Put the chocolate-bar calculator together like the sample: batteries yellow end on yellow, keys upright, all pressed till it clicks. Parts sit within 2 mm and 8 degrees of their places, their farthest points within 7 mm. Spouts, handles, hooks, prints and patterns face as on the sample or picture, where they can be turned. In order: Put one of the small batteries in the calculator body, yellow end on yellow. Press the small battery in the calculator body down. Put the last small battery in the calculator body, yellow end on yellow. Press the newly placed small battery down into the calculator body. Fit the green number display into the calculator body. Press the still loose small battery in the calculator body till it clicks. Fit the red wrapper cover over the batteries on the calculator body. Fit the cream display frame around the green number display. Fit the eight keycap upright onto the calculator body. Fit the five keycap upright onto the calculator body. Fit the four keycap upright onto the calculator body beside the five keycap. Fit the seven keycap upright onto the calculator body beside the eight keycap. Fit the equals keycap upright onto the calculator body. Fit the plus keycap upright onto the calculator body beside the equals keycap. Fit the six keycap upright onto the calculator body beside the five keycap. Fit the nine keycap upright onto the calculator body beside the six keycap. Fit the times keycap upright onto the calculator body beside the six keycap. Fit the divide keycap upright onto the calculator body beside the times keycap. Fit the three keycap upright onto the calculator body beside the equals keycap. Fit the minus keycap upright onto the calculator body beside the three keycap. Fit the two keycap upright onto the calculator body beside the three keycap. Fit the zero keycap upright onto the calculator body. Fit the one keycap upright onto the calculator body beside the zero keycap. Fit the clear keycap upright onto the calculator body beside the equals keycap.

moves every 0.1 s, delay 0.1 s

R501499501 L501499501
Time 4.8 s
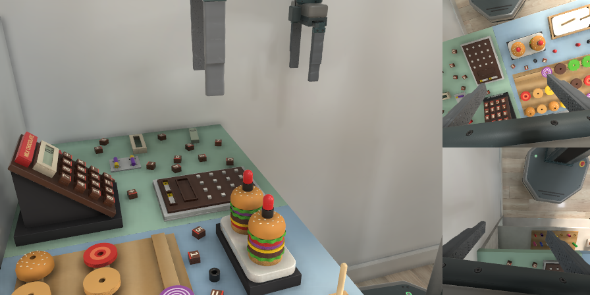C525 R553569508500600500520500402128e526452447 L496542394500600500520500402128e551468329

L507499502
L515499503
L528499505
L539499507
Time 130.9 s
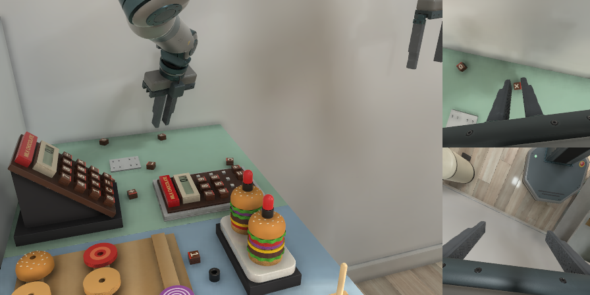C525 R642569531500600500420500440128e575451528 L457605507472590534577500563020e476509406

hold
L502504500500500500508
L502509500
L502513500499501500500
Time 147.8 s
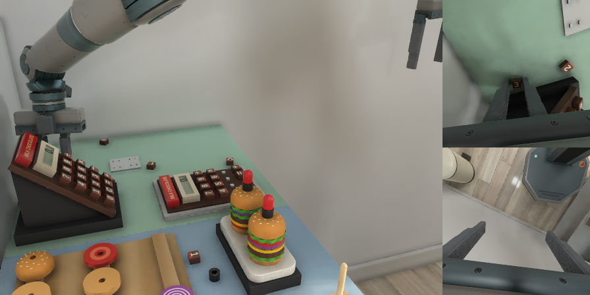C525 R642569531500600500420500440128e575451529 L413614433502598481599501514028e476508405

hold
hold
hold
L503497500
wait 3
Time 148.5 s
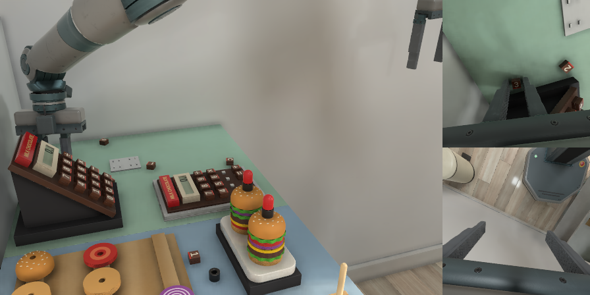C525 R642569531500600500420500440128e575451529 L413614433502598481599501514028e476508405

hold
L502498500500500500471
hold
hold
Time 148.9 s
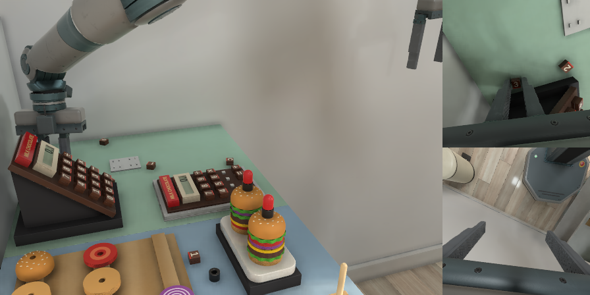C525 R642569530500600500420500440128e575451529 L413614433502598481599501514017e476508405

hold
L502493499
L502484499
L508473503500495499500
L518464509500486499500
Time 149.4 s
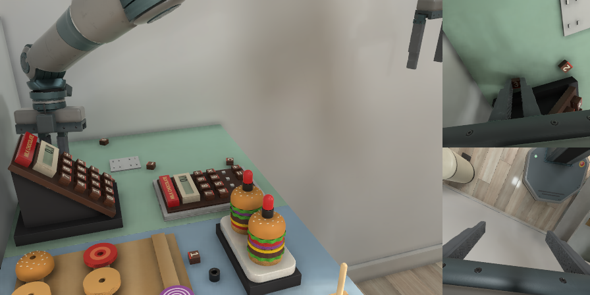C525 R642569531500600500420500440128e575451529 L413613434502598481599501514017e475507404

L534462519500476499500
L550467529500469500500
L562476536500464500500
L569485539500462499500
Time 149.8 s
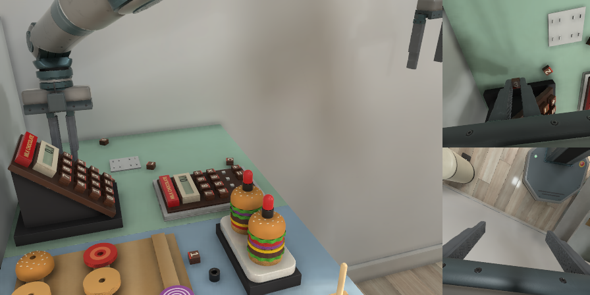C525 R642569530500600500420500440128e575451529 L421603439506598482594501533017e473503395

L573491538500461499500
L576494535500461499500
L579496527500461499500
L581496518500461499500
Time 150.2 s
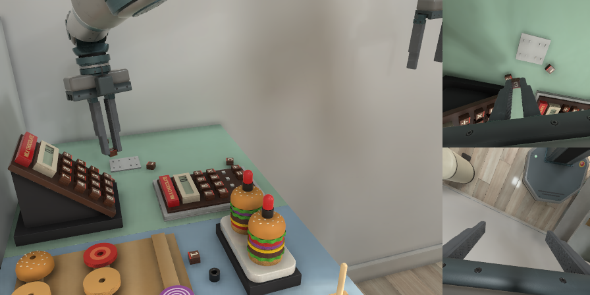C525 R642569531500600500420500440128e575451529 L442599451512598485573501568017e474504391

L583497506500461499500
L583497495500461499500
L581497484500461499500
L579498476501461499500
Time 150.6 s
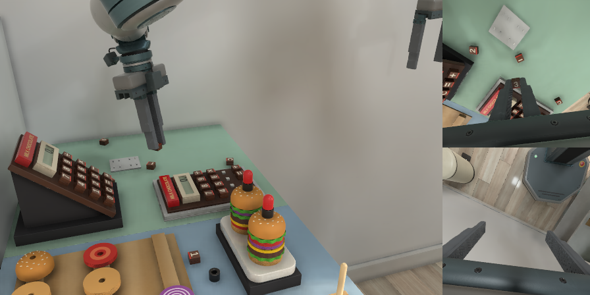C525 R642569531500600500420500440128e575451529 L467598456517598492539501592017e476507382

L577500471501461499500
L575505468500461498500
L567512471500464498500
L552520477500469498500
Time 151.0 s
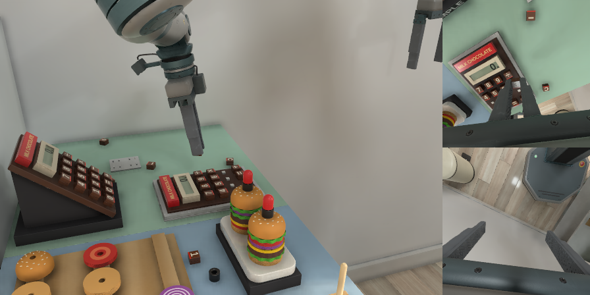C525 R642569530500600500420500440128e575451529 L490598448518598500498500600017e480506367

L535521485500478499500
L519515492500487499500
L509507497500494500500
hold
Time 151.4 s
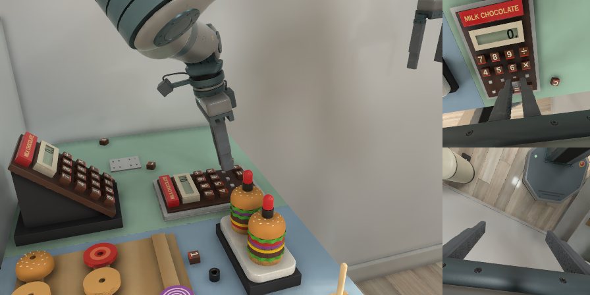C525 R642569530500600500420500440128e575451529 L504604443519598506470500595017e484508360

hold
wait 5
L501500500
hold
hold
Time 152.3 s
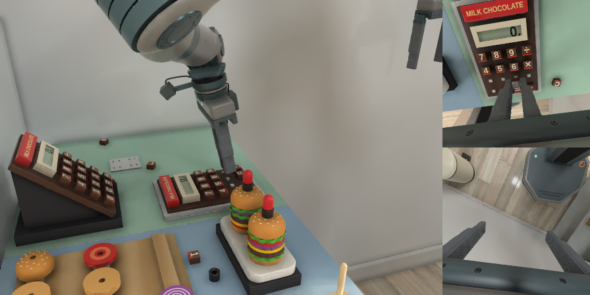C525 R642569530500600500420500440128e575451529 L504605442519598506468500595017e485508359

hold
L500505499
L500512499
L500517499
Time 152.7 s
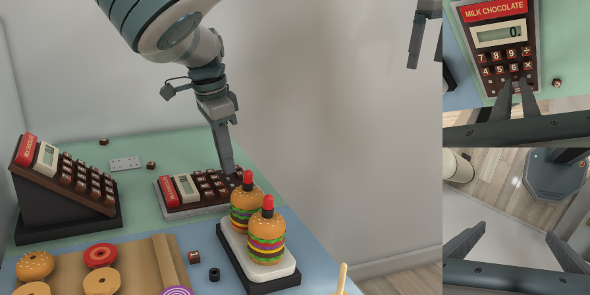C525 R642569530500600500420500440128e575451529 L504606442519598506468500595017e485509359

L501519499
L501519499
L501519499
L501509499
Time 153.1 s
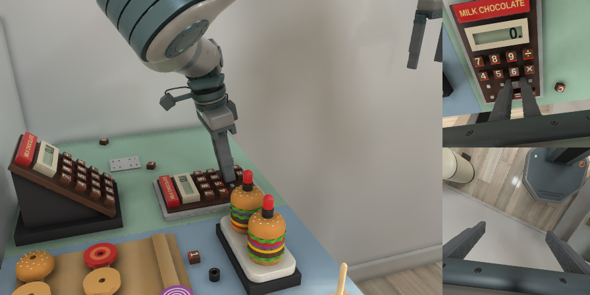C525 R643569530500600500420500440128e575451529 L504610442519598506468500595017e486511360

L500501499
L501500499
hold
hold
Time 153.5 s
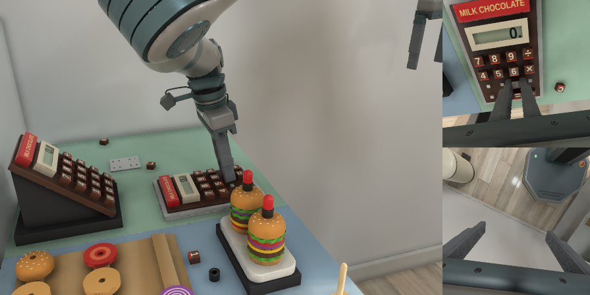C525 R642569531500600500420500440128e575451528 L504610442519598506468501595017e486511360

hold
hold
hold
L500500499500500501512
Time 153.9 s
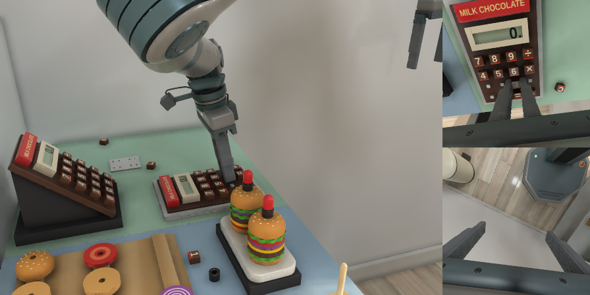C525 R642569531500600500420500440128e575451529 L504610442519598506468500595017e486511360

hold
hold
hold
L502497500
L502488500
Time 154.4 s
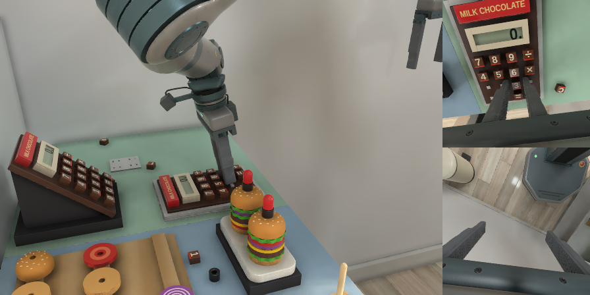C525 R642569530500600500420500440128e575451529 L504611442518598506468500595029e486511360

L500480501
L488475506500504501500
L476476512500508503500
L461481518499512505500
